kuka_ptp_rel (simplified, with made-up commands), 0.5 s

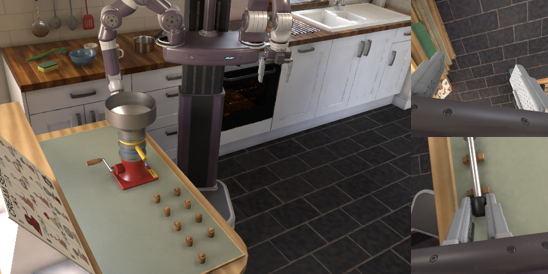R joints 87 50 66 70 77 33 -11, 190 -391 34, 52 24 -82, 42 -91 0, 21. L joints 2 13 15 111 0 41 -1, 404 197 363, 0 0 -100, 0 100 0, 94. Torso joints 927. Base. Camera 1845 -305 1012, -83 14 -53, 13 99 6

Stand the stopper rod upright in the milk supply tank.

R: PTP_REL {A1 0.01, A2 -2.69, A3 0.37, A4 2.20, A5 -0.17, A6 0.02, A7 0.19}
R: GRIP(0.0)
